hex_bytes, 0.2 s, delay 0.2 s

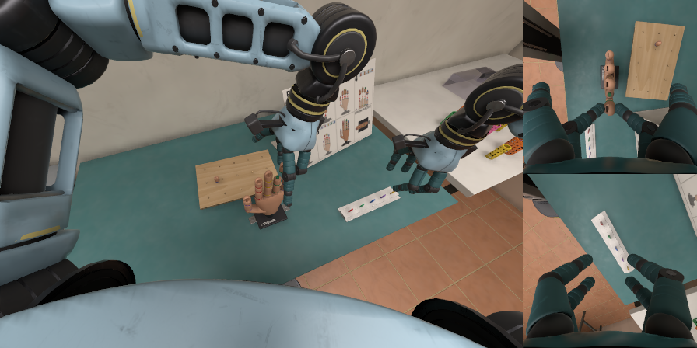R 349 365 232, 0 100 0, 14 0 99, 45, tips 19 -31 131, 19 31 131, -19 31 131, -19 -31 131. L 32 299 218, -24 97 -9, -36 0 93, 112, tips 19 84 122, 19 -84 122, -19 -14 129, -19 14 129. Base. Camera 566, 0 83 55, 100 0 0

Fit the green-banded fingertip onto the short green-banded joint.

80080080080080080097C80080080080080080080080080080080080084A7FA83F80C80E7C4000800800800800800800800800800800800800800800800
